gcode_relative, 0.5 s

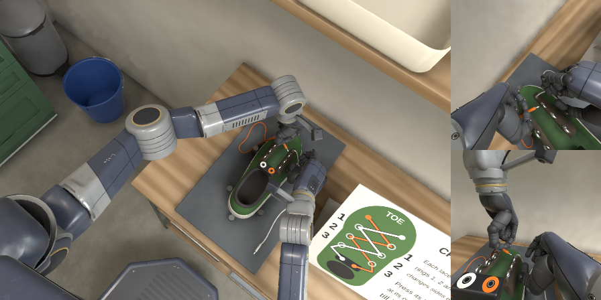R 617 -51 92, 41 49 -77, 91 -19 36, 4, tips 18 33 106, 18 61 108, 6 44 74, -10 40 66, -22 39 60. L 634 11 97, -40 3 -91, -88 26 40, 0, tips 17 -37 106, 19 -52 109, 7 -44 66, -10 -42 59, -21 -41 53. Base. Camera 197 -62 1011, 32 18 -93, 62 -78 6

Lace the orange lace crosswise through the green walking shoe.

T1 G91 G1 X-0.4 Y1.6 Z-3.1 A0.0 B0.0 C0.0 S4.7
T2 G91 G1 X-4.4 Y-2.5 Z-3.2
T2 M100 (middle) 0.0 0.1 1.2
